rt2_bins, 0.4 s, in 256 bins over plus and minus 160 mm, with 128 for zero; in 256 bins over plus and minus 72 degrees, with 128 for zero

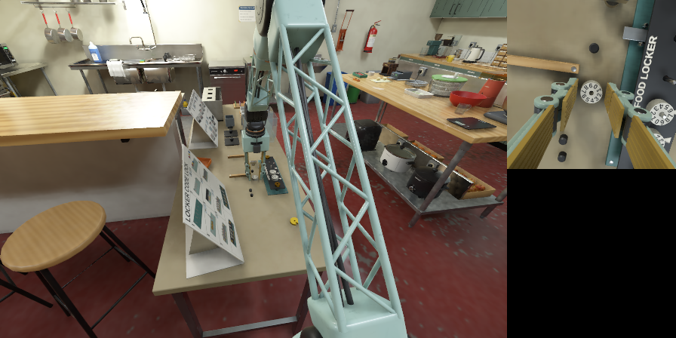R 778 -275 26, 0 0 -100, -39 -92 0, 44. Base. Head -31 36. Camera 55 165 680, 69 -41 -59, -51 -86 0

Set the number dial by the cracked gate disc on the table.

0 124 121 160 128 128 130 192 128 128 128 128 128
